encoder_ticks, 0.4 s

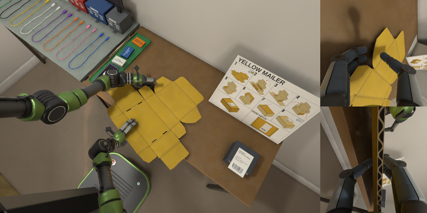R joints -60 -11 82 -38 -59 78, 423 18 849, 97 -3 -24, 24 0 97, 0, tips 0 -7 144, 12 8 147, -12 6 146. L joints 1 19 44 101 -49 53, 669 89 833, 51 -41 -76, 42 -65 64, 29, tips 0 24 145, 12 -23 146, -12 -23 147. Torso joints 747. Base. Camera 291 -267 1757, 29 24 -93, 59 -80 -2
1366,1928,2986,1620,1379,2932,0,0,-7,144,12,8,147,-12,6,146,2057,2262,2552,3194,1489,2657,29,0,24,145,12,-23,146,-12,-23,147,747,0,0,2048

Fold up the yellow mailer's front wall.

1453,1960,2985,1860,1315,2722,0,0,12,133,12,-12,137,-12,-10,139,2060,2253,2567,3200,1478,2642,29,0,24,145,12,-23,146,-12,-22,146,747,0,0,2048
